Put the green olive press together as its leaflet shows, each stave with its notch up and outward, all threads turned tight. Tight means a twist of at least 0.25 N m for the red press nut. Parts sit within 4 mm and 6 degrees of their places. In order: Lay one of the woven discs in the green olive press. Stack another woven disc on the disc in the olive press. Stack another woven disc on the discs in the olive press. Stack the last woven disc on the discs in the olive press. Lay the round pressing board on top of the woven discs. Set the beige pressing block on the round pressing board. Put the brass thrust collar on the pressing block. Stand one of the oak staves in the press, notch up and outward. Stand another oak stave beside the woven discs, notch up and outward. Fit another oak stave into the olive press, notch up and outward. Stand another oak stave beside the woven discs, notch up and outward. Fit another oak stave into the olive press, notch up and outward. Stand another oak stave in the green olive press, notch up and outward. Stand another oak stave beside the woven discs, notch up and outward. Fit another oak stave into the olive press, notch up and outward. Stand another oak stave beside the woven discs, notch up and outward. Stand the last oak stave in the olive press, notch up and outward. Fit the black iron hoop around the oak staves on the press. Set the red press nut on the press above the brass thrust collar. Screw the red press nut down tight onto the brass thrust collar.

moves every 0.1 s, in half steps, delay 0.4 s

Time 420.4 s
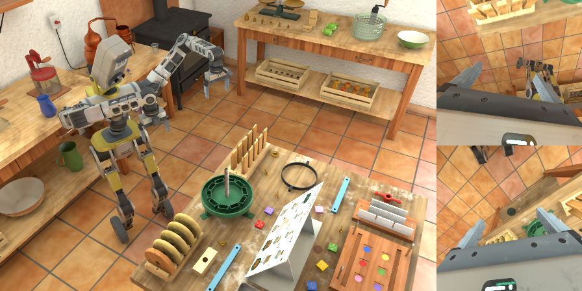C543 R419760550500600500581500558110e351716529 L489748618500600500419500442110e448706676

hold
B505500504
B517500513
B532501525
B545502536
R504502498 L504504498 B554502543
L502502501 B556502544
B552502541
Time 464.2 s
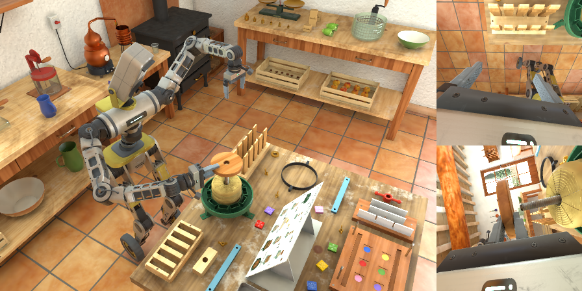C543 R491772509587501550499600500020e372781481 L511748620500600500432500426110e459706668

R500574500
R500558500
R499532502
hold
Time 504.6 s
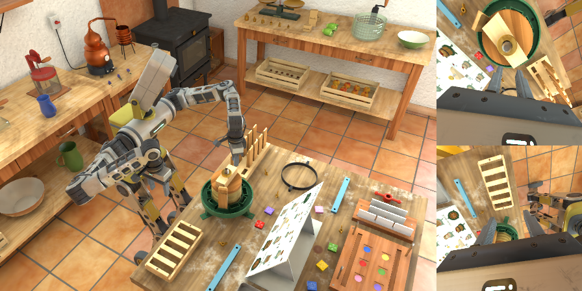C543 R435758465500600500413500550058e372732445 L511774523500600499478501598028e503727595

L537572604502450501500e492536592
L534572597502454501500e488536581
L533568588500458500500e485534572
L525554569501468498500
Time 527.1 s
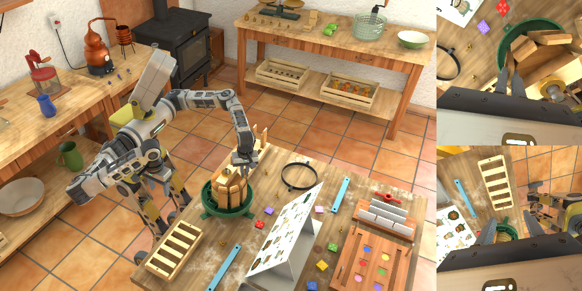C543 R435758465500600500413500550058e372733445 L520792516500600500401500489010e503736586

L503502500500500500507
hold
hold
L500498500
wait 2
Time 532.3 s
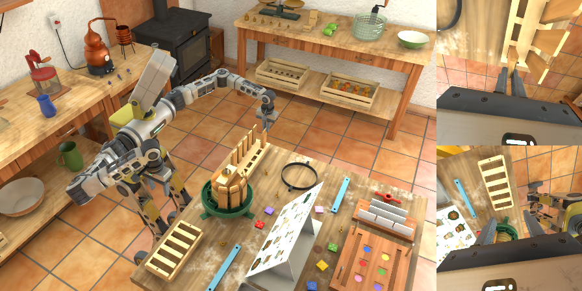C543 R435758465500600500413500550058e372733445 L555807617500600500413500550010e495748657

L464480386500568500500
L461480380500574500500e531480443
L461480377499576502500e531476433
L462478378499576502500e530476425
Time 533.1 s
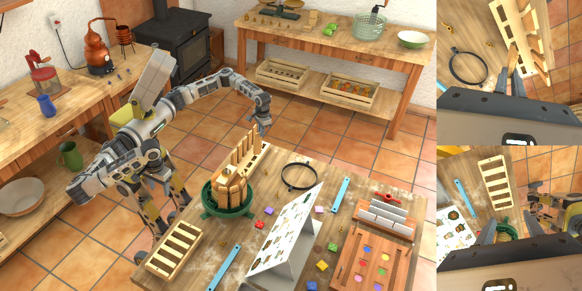C543 R435758465500600500413500550058e372732445 L543791583500600500467500595010e502740643

L461484380497574500500e505484401
L462486382499572502500
L460492401500558500500
L457498422498540499500
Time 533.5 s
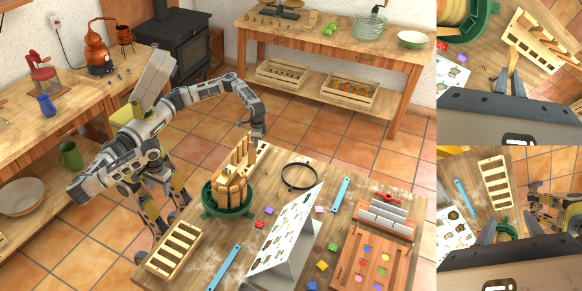C543 R435758465500600500413500550058e372732445 L535786558500600501522499597010e507736624

L457500444498520499500
L459504461500508500500
L475504481
hold
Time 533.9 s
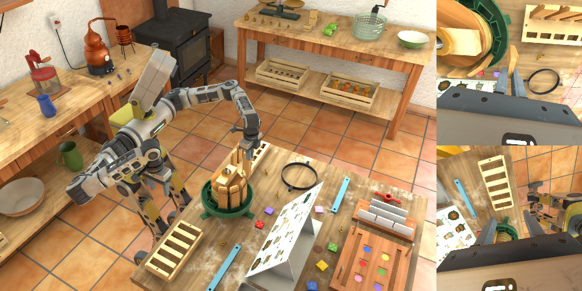C543 R435758465500600500413500550058e372732445 L526784533499600501567500574010e507735603

hold
hold
L500508500498502499500
L500516500
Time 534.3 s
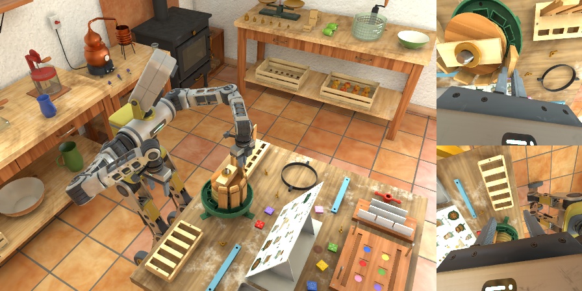C543 R435758465500600500413500550058e372732445 L518784525500600500574500567010e506735596

L500524500e502504501
L500526500
L500528500
L500528500
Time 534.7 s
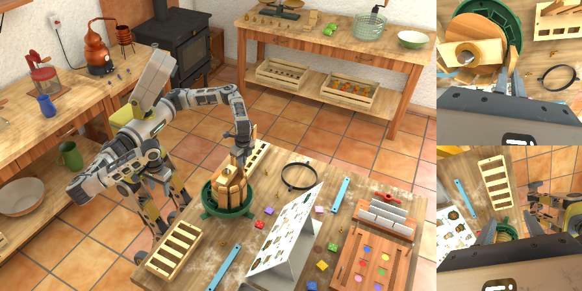C543 R435758465500600500413500550058e372732445 L518785525500600500574500567010e506735596

L500518500
hold
hold
L502500501500500500510
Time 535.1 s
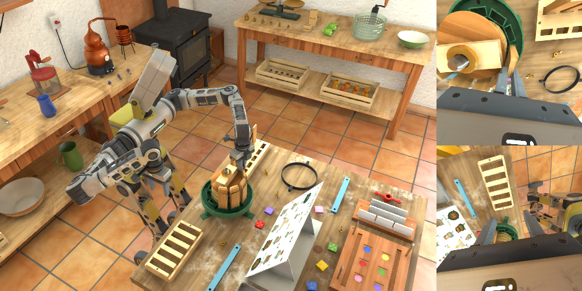C543 R435758465500600500413500550058e372732445 L517790525500600500574500567010e507737596

L503500502500500500507
hold
hold
hold
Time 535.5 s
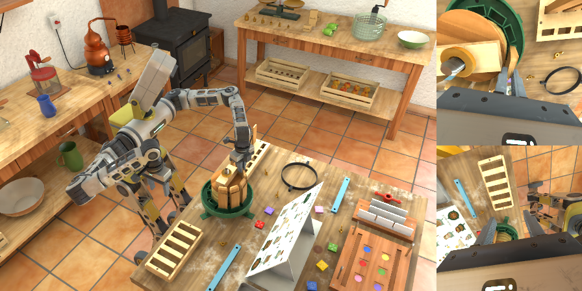C543 R435758465500600500413500550058e372732445 L517792525500600500574500567010e507738596

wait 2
L500472500
L499446502500496500500
L497444513500486500500
L495466529500472500511e499476527
L494490548500450500500e503484552
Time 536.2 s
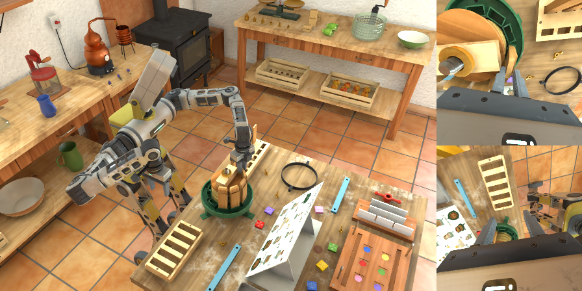C543 R435758465500600500413500550058e372732445 L518792525500600500574500567017e507738597

L491508564500432500500e505492566
L490524578500416503500e505502579
L490534586499404502500e502508587
L486538590500398500500e496512590
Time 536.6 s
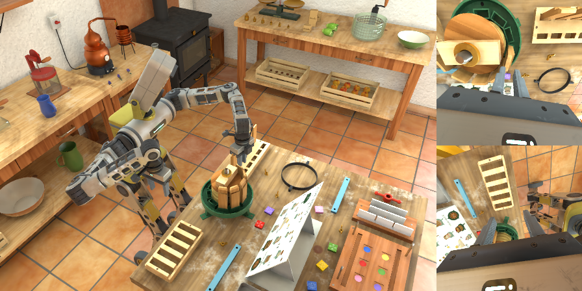C543 R435758465500600500413500550058e372732445 L517783528501600500567500574028e506733599

L486540590502398501500e490512588
L488538589500400503500e484512586
L490536586500402503500e481514581
L490532576502414501500
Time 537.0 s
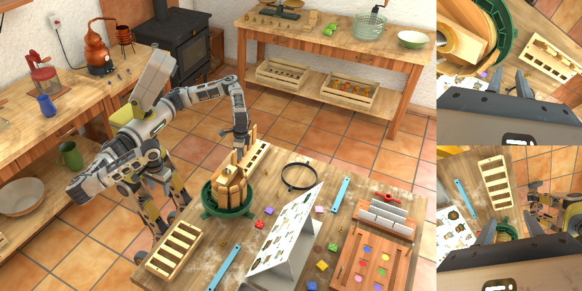C543 R435758465500600500413500550058e372732445 L516787544501600499514501599028e507733616

L491528564502428501500
L494522548502446501500
L494516534500462500500
L497508518500480500500
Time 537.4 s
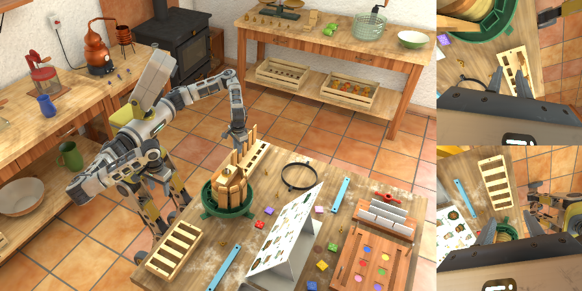C543 R435758465500600500413500550058e372732445 L513795563500600499444501583028e505736635

hold
hold
hold
L500518500
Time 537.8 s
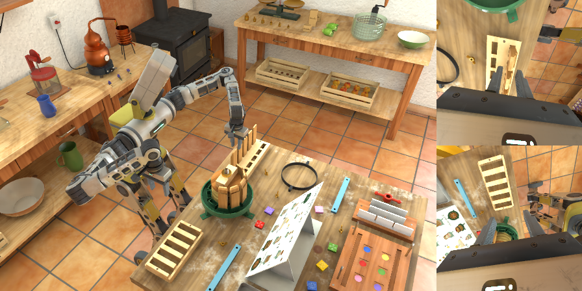C543 R435758465500600500413500550058e372732445 L512800574500600499415500552028e501739645

L500536500
L500544500
L500538500
L500522500
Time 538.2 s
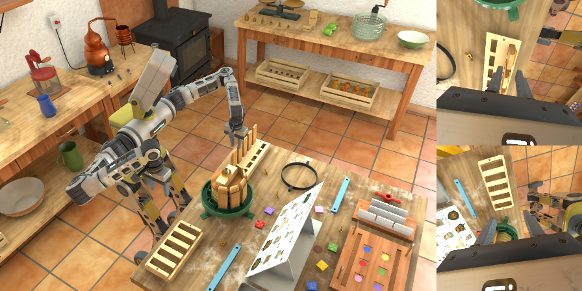C543 R435758465500600500413500550058e372732445 L512800574500600500413500550028e501740646

hold
hold
L500500500500500500472
hold
